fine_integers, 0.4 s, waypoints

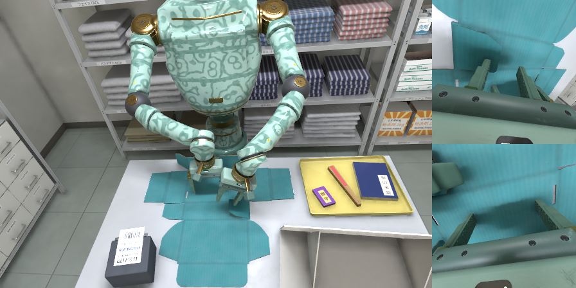R 497 -24 16, 10 0 -99, 1 -100 0, 109. L 568 42 42, 4 -43 -90, 0 -90 43, 50. Base. Camera 1160 119 827, -74 -11 -66, -4 99 -11
49693,-2407,1568,31369,118,1587,10916,56753,4177,4202,26985,107,546,4968,0,0,0

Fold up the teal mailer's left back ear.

49675,-2462,842,31302,150,1583,11000,56818,4152,3792,26833,101,597,4968,1,10,1
